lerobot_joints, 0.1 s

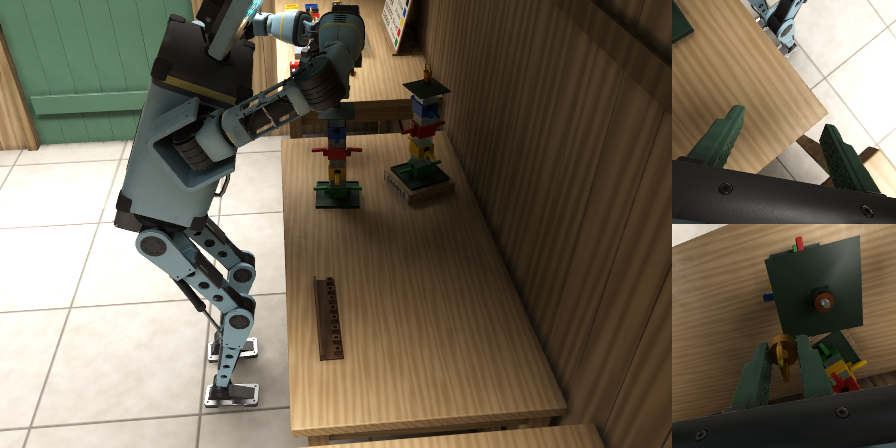R joints 141 8 -90 86 -63 95 -97, 436 23 1154, -1 0 -100, 8 100 0, 25. L joints 94 82 -70 112 -68 100 -109, 339 395 973, -33 -28 -90, -63 77 -1, 72. Torso joints 434. Base. Camera 287 -1629 1968, 6 79 -61, 100 -8 -1
{"right_j1.pos": 140.6, "right_j2.pos": 8.3, "right_j3.pos": -90.3, "right_j4.pos": 86.0, "right_j5.pos": -63.1, "right_j6.pos": 95.5, "right_j7.pos": -96.6, "right_grip.pos": 23, "left_j1.pos": 93.8, "left_j2.pos": 82.5, "left_j3.pos": -70.1, "left_j4.pos": 112.3, "left_j5.pos": -67.6, "left_j6.pos": 99.9, "left_j7.pos": -108.9, "left_grip.pos": 66, "t1.pos": 434.3, "forward.pos": 0.0, "left.pos": 0.0, "turn_left.pos": 0.0}

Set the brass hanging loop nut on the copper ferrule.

{"right_j1.pos": 141.7, "right_j2.pos": 6.5, "right_j3.pos": -89.7, "right_j4.pos": 88.1, "right_j5.pos": -61.8, "right_j6.pos": 94.3, "right_j7.pos": -92.8, "right_grip.pos": 0, "left_j1.pos": 94.0, "left_j2.pos": 82.4, "left_j3.pos": -70.0, "left_j4.pos": 112.3, "left_j5.pos": -67.6, "left_j6.pos": 100.0, "left_j7.pos": -108.8, "left_grip.pos": 66, "t1.pos": 433.7, "forward.pos": 0.0, "left.pos": 0.0, "turn_left.pos": 0.0}
